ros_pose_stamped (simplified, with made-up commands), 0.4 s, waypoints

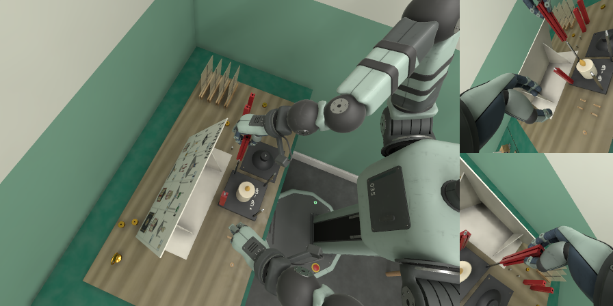R 490 -111 319, 0 0 -100, 96 -28 0, 13, tips 12 25 105, 20 50 106, 5 51 105, -8 36 47. L 455 140 290, 1 0 -100, -78 63 0, 39, tips 13 -14 104, 20 -66 105, 6 -66 105, -8 -34 55. Base. Camera 540 168 880, -2 -39 -92, -99 -14 8
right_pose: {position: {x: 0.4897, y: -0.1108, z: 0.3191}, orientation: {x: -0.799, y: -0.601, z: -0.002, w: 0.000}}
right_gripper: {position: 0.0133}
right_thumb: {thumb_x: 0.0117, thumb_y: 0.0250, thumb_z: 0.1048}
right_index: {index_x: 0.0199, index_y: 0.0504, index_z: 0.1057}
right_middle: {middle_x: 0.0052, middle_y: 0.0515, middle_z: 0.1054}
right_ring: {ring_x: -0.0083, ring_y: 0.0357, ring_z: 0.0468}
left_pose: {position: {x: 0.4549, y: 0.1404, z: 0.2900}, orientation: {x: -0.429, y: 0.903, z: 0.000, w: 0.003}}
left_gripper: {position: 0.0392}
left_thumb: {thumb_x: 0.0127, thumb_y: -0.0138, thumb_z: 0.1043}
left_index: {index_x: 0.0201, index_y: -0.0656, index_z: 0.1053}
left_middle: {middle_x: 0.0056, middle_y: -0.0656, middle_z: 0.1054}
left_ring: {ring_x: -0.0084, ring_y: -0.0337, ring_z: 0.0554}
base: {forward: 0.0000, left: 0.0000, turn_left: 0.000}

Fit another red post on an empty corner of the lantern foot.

right_pose: {position: {x: 0.4894, y: -0.1102, z: 0.3113}, orientation: {x: -0.800, y: -0.600, z: -0.002, w: 0.000}}
right_gripper: {position: 0.0003}
right_thumb: {thumb_x: 0.0136, thumb_y: 0.0374, thumb_z: 0.1010}
right_index: {index_x: 0.0188, index_y: 0.0439, index_z: 0.1036}
right_middle: {middle_x: 0.0047, middle_y: 0.0464, middle_z: 0.1032}
right_ring: {ring_x: -0.0082, ring_y: 0.0354, ring_z: 0.0474}
left_pose: {position: {x: 0.4550, y: 0.1408, z: 0.2899}, orientation: {x: -0.429, y: 0.903, z: 0.000, w: 0.003}}
left_gripper: {position: 0.0394}
left_thumb: {thumb_x: 0.0125, thumb_y: -0.0140, thumb_z: 0.1042}
left_index: {index_x: 0.0206, index_y: -0.0656, index_z: 0.1048}
left_middle: {middle_x: 0.0057, middle_y: -0.0657, middle_z: 0.1054}
left_ring: {ring_x: -0.0084, ring_y: -0.0340, ring_z: 0.0552}
base: {forward: 0.0000, left: 0.0001, turn_left: 0.000}
